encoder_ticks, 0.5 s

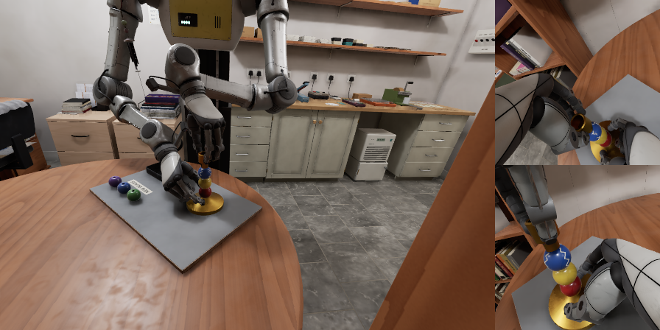R joints 12 18 -56 83 -16 -24 106, 539 46 43, 8 74 -66, 99 -14 -3, 27, tips 14 21 134, 17 80 136, 7 47 78, -11 44 70. L joints 30 12 -60 101 -5 -115 103, 538 53 163, 0 0 -100, -73 -68 0, 24, tips 15 -30 134, 26 -71 135, 7 -69 135, -11 -46 60. Torso joints 857. Base. Camera 1071 120 392, -90 8 -43, 5 100 6
2187,2248,1407,2993,1867,1776,3258,27,14,21,134,17,80,136,7,47,78,-11,44,70,2388,2186,1371,3201,1995,738,3218,24,15,-30,134,26,-71,135,7,-69,135,-11,-46,60,857,0,0,2048

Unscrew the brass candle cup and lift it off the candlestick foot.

2185,2243,1409,2981,1862,1779,3256,25,14,22,134,16,79,136,7,47,78,-11,44,70,2403,2302,1312,3298,2049,916,3042,36,14,-25,134,26,-77,136,7,-78,135,-11,-45,65,856,0,0,2048
